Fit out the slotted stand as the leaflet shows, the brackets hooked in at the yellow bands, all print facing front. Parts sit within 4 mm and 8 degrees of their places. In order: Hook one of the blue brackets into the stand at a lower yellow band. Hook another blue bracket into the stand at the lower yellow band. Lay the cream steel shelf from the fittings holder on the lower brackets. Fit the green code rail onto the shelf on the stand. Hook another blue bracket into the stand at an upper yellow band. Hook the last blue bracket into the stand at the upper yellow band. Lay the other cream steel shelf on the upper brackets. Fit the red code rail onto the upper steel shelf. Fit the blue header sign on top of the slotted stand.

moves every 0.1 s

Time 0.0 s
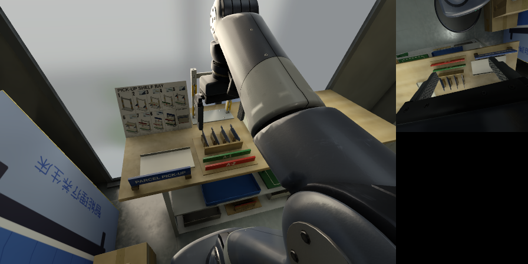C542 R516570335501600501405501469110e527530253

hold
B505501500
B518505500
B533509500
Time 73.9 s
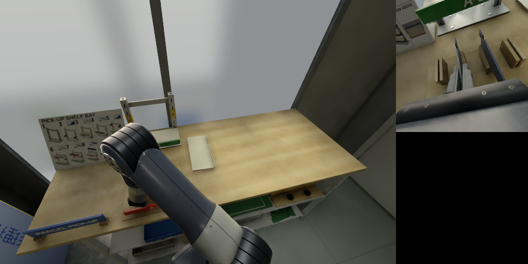C542 R432683370482556581598500522003e462569310

hold
hold
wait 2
R502486499
R502472499
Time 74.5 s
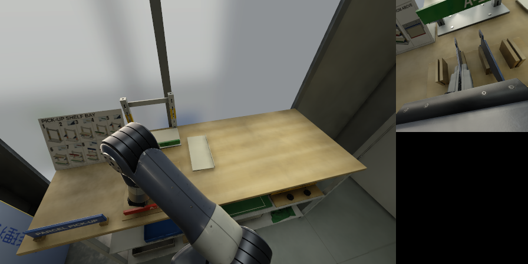C542 R433681370482556581598500522003e463567310

R501462500
R499459502
R493456507501501500500
R486455514502501500500
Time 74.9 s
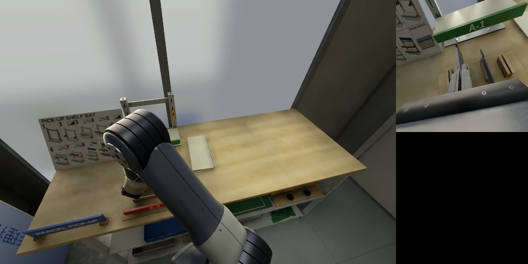C542 R431664372482556581598500521003e472554304

R481456521502501500500
R480459526502501500500
R478464531501501500500
R477470535500500500500
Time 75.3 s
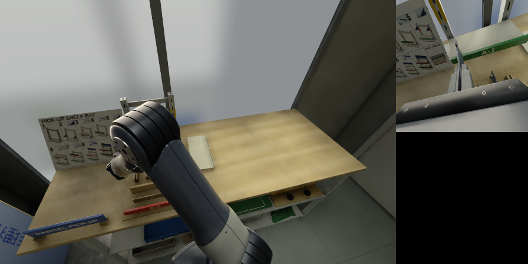C542 R422646383484555582598499520003e477550303

R477474538499499500500
R477477540
R480481541499498501500
R482486539
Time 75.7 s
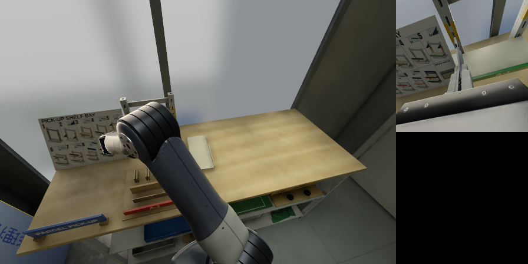C542 R412637401483557581598500521003e476554309

R488492534
R493499525501499500500
R498500513
hold
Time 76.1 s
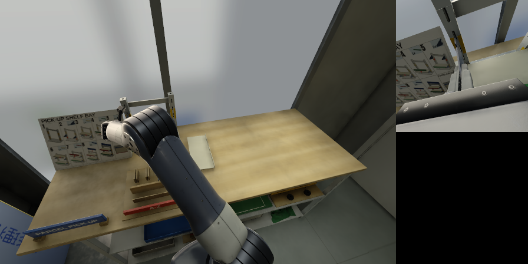C542 R408635412482557580598500522003e474560315

hold
hold
hold
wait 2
R501498498
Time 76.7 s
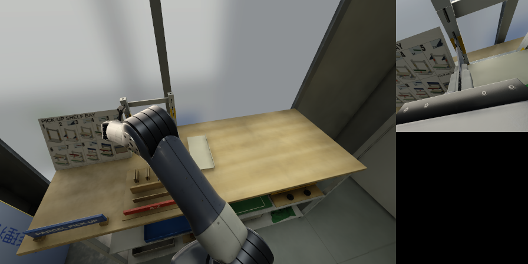C542 R408635412482556581598500522003e474560315

hold
hold
hold
R501498503499500500500
R501498506
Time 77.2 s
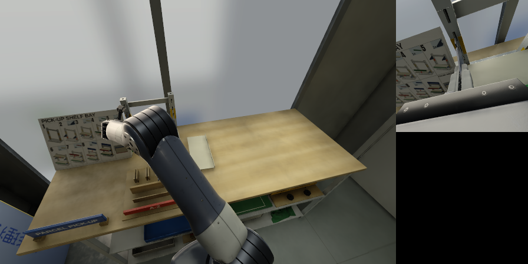C542 R408635413482557580597500522003e474561315

R500498508
R499498508
R499498510
R499499511
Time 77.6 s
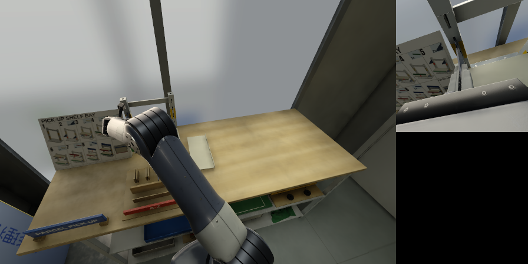C542 R407635417482557580598500522003e473563318

R500501507
R501504502
R501506500
R501508499
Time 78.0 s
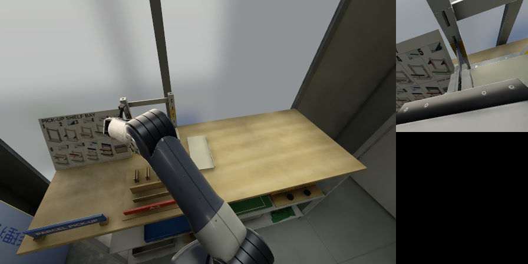C542 R407637418482557580598500522003e472565319

R502505499
hold
hold
R502500500499500500521
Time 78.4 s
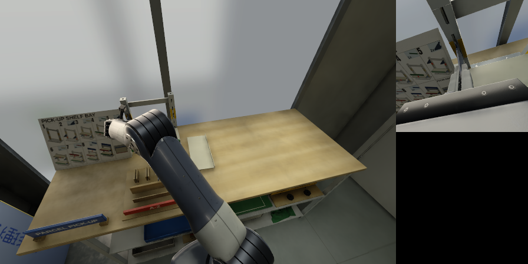C542 R407638418482557580597500522004e472565319

hold
hold
hold
hold
hold
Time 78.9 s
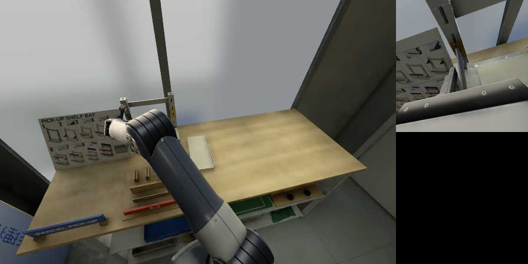C542 R407639418482557580597500522024e472566319

R504491488
R507483476
R509477468
R510478466500500501500
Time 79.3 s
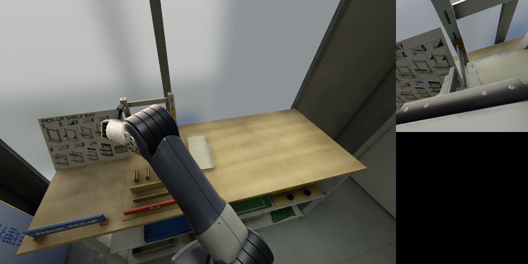C542 R409633410481557580597500523024e475558314

R512486465500500504500
R514497465500501505500
R521512467
R527525468500502499500
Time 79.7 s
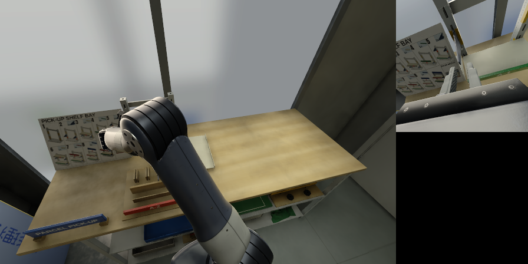C542 R415632395479556580597505522024e480549305

R531532471500502496500
R532534473501502496500
R532536473501502497500
R531536474500501498500
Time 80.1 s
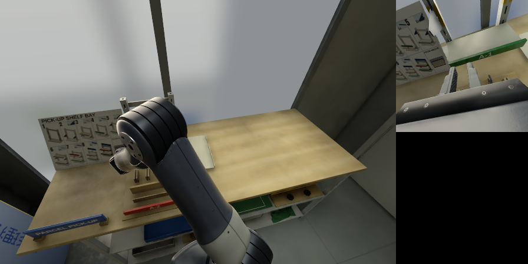C542 R428647382484556581598500519024e480548303

R532536476
R533537476
R533537477500499500500
R531534479500498500500
